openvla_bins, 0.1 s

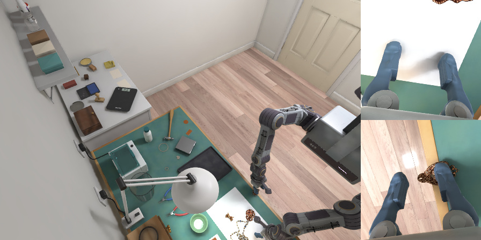R 438 384 1158, 26 77 58, -83 49 -28, 32. L 404 554 1037, -13 41 90, 83 -46 33, 46. Base. Camera 1182, -1 -59 -81

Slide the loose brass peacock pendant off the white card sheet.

128 128 128 128 128 128 114 128 128 128 128 128 128 162 128 128 128
